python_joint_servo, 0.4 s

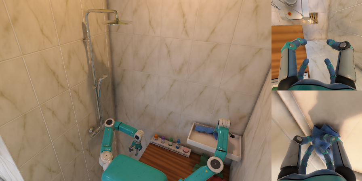R joints 116 69 -73 48 -87 90 75, 616 -462 388, 56 0 -83, -29 94 -19, 26, tips 0 -20 123, 20 0 123, 0 19 123, -19 0 123. L joints 100 54 -70 126 -73 100 -132, 338 170 120, 1 20 -98, -70 70 14, 72, tips 0 43 123, 43 0 123, 0 -43 123, -42 0 123. Torso joints 329. Base. Camera -615 -357 1357, 77 42 -49, 47 -88 0
right.servo_j([2.030, 1.205, -1.278, 0.837, -1.518, 1.576, 1.317])
right.gripper.move(0.026)
right.move_thumb(0.000, -0.020, 0.123)
right.move_index(0.020, 0.000, 0.123)
right.move_middle(0.000, 0.019, 0.123)
right.move_ring(-0.019, 0.000, 0.123)
left.servo_j([1.743, 0.939, -1.225, 2.198, -1.276, 1.754, -2.304])
left.gripper.move(0.072)
left.move_thumb(0.000, 0.043, 0.123)
left.move_index(0.043, 0.000, 0.123)
left.move_middle(0.000, -0.043, 0.123)
left.move_ring(-0.042, 0.000, 0.123)
torso.move(0.329)
base.move(0.000, 0.000, 0.000)

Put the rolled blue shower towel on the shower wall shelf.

right.servo_j([1.981, 1.241, -1.271, 0.908, -1.506, 1.537, 1.327])
right.move_middle(0.000, 0.020, 0.123)
right.move_ring(-0.020, 0.000, 0.123)
left.move_ring(-0.043, 0.000, 0.123)
